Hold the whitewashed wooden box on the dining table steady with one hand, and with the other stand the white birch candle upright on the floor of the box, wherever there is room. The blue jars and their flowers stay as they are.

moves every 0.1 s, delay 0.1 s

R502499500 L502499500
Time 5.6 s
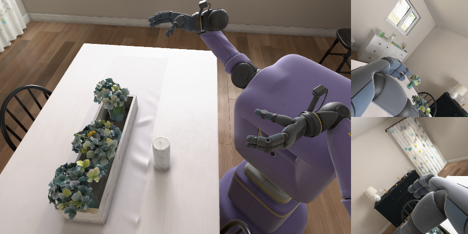C547 R488611461419521446445502583082t517489604i526592607m507592607e534643527 L550621358408515537537500593083t517511604i526408607m507408607e613650301

R502501498501500499500
R501505495503499498500
R501513490506498496500
R501522483509497493500
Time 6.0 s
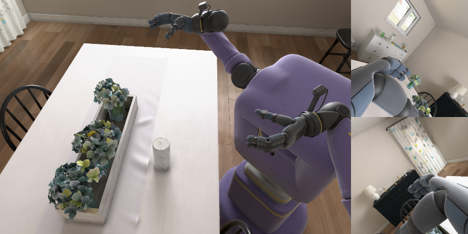C547 R488614459420524446444501583082t517489604i526592607m507592607e534643527 L550621358408515537537500593083t517511604i526408607m507408607e613650301

R501528478511496491500
R501531476513496489500
R500532475514496489500
R500533474514496489500
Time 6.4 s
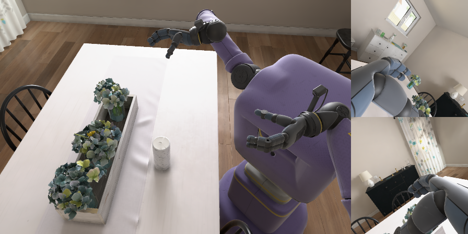C547 R487627450428545448440495580082t517489604i526592607m507592607e535636525 L550621358408515537537500593083t517511604i526408607m507408607e613650301

R500533474513495489500
R501533474513495489500
R500533475513496489500
R500533474513496488500
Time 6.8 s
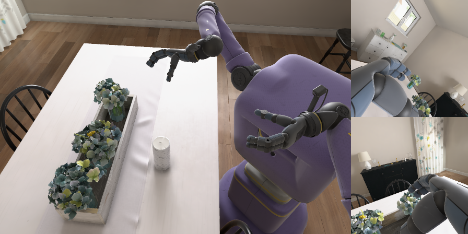C547 R487643439440566455433490574082t517489604i526592607m507592607e535623517 L550621358408515537537500593083t517511604i526408607m507408607e613650301

R500533474513495488500
R500533474514495489500
R500533474514495489500e483485459
R499534474513496489500e475497459
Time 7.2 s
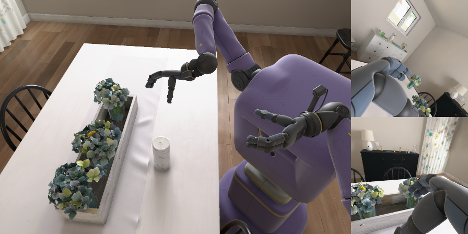C547 R487659428456584467427488567082t517489604i526592607m507592607e531613502 L550621358408515537537500593083t517511604i526408607m507408607e613650301

R499534475513496489500e470506459
R499534475513496489500e471510459
R500534474513495489500e470516459
R499535474513495489500e471522458
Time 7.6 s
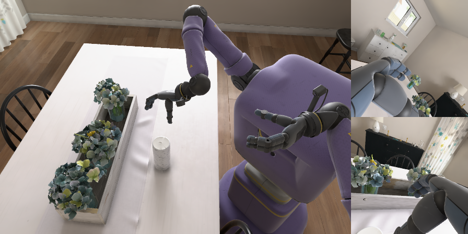C547 R486675417473595483421488560082t517489604i526592607m507592607e520613484 L550621358408515537537500593083t517511604i526408607m507408607e613650301

R499533475512496490500e475523460
R499531477512496490500e481522460
R500524482509497492500e487518469
R501516489506498495500e491515479
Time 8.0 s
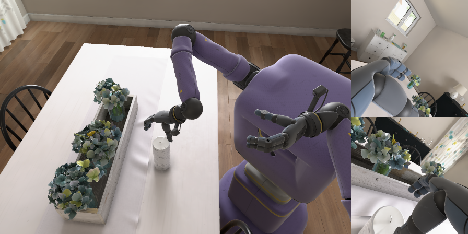C547 R486690407489599501416491553082t517489604i526592607m507592607e509622467 L550621357408515537537500593083t517511604i526408607m507408607e613650301

R501507495503499498500
R501502498
R501499500
hold
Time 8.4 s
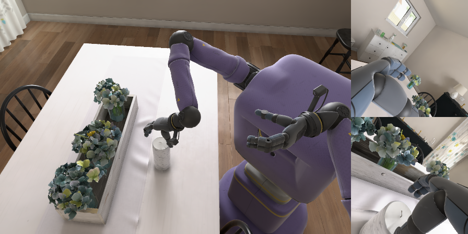C547 R486693404492600504415491552082t517489604i526592607m507592607e507626462 L551621358408515537537500593083t517511604i526408607m507408607e613650301

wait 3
R502497501
hold
hold
R501499500
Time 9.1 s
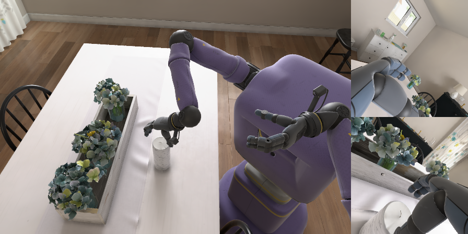C547 R486693404492600504415491552082t517489604i526592607m507592607e507626462 L551621357408515537537500593083t517511604i526408607m507408607e613650301

R503503500
R505509499
R503515500e493513495
R501518501e490519497
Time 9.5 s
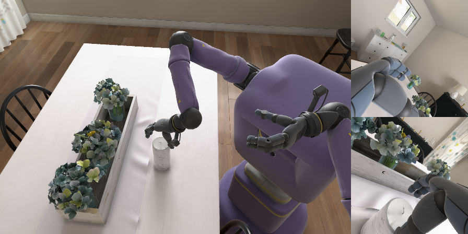C547 R487696404492600504415491552082t517489604i526592607m507592607e507626461 L551621357408515537537500593083t517511604i526408607m507408607e613650301

R500517501500500499500e491518498
R500513501
R500507501
hold
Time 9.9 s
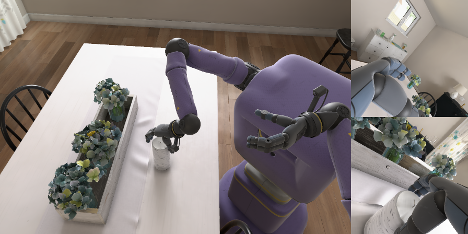C547 R487703404493600504415492552082t517488604i526592607m507592607e504633461 L551621357408515537537500593083t517511604i526408607m507408607e613650301

hold
Ri500494500m500494500
Ri500488500m500488500
Ri500488500m500488500
Ri500488500m500488500
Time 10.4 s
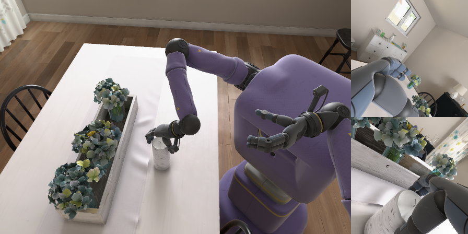C547 R487703404493600504415492552081t517488604i526584607m507584607e503633461 L551621357408515537537500593083t517511604i526408607m507408607e613650301

Ri500488500m500488500
Rt500506502i500499500m500501500
Rt500520505i500493500m500499500
Rt501535505i500484498m500494500
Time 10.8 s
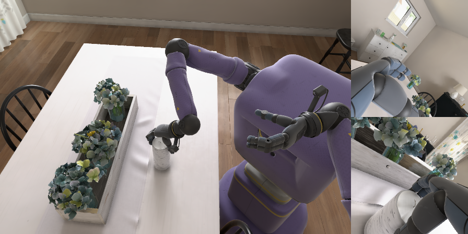C547 R487703404493600504415492552073t517488604i526577607m507577607e503633461 L551621357408515537537500593083t517511604i526408607m507408607e613650301

Rt501538503i500477496m500488499
Rt501533502i500474495m500486499
Rt501528501m500485498
hold
hold
